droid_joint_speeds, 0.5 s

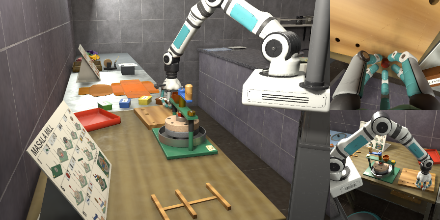R joints 22 50 92 0 38 63, 596 -217 897, 0 0 -100, 8 -100 0, 35, tips 0 -25 147, 23 -7 147, 15 20 147, -15 21 146, -24 -8 147. Torso joints 777. Base. Camera 12 1288 1375, 37 -88 -30, -93 -38 -1

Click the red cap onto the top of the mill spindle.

[0.00, 0.02, -0.01, 0.00, -0.01, 0.00, 0.90, 0.000, 0.015, 0.000, -0.014, 0.004, 0.000, -0.009, -0.014, 0.000, 0.008, -0.011, 0.000, 0.013, 0.006, 0.000, 0.000, 0.000, 0.000, 0.000]
